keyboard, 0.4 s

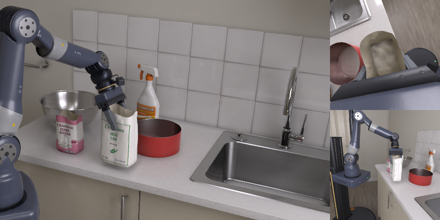R -121 594 1477, 41 88 -22, -43 -2 -90, 76. Camera 762, 2 34 94, 100 -6 0

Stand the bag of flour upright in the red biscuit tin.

> d8 r72 w13 q11 x9
